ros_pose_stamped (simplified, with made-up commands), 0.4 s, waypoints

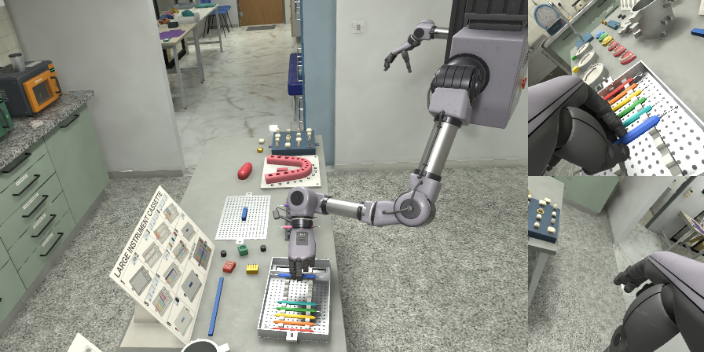R 488 -630 332, 0 0 -100, 100 0 0, 96, tips 15 -12 123, 26 105 124, 5 106 125, -16 106 122, -40 102 103. L 319 604 73, -4 7 -100, 46 -88 -8, 6, tips 15 -36 124, 21 -57 125, 5 -57 125, -12 -43 56, -28 -40 51. Base. Camera -190 1368 946, 53 -68 -50, -81 -58 -8
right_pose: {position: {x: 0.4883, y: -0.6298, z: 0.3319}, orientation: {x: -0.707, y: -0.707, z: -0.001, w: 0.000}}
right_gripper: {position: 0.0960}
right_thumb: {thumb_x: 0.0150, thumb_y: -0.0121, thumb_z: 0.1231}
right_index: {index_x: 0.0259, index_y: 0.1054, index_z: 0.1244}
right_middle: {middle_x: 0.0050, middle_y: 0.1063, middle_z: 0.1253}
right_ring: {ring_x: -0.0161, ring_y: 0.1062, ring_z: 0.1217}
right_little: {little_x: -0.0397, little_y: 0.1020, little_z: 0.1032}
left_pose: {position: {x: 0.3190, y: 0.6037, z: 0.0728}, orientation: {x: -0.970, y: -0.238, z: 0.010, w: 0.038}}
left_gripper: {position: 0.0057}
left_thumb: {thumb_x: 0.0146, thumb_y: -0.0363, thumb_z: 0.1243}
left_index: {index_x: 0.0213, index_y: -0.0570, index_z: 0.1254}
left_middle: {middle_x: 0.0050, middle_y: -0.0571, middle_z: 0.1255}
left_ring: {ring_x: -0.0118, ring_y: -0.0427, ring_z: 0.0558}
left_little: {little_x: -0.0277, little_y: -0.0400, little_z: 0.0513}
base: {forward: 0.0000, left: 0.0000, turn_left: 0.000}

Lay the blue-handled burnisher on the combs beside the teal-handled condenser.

right_pose: {position: {x: 0.4885, y: -0.6299, z: 0.3320}, orientation: {x: -0.707, y: -0.707, z: 0.000, w: 0.000}}
right_thumb: {thumb_x: 0.0150, thumb_y: -0.0120, thumb_z: 0.1231}
left_pose: {position: {x: 0.2996, y: 0.6356, z: 0.0514}, orientation: {x: -0.971, y: -0.234, z: 0.009, w: 0.038}}
left_gripper: {position: 0.0000}
left_thumb: {thumb_x: 0.0156, thumb_y: -0.0460, thumb_z: 0.1212}
left_index: {index_x: 0.0209, index_y: -0.0515, index_z: 0.1238}
left_middle: {middle_x: 0.0050, middle_y: -0.0531, middle_z: 0.1233}
left_ring: {ring_x: -0.0116, ring_y: -0.0427, ring_z: 0.0557}
left_little: {little_x: -0.0275, little_y: -0.0401, little_z: 0.0512}
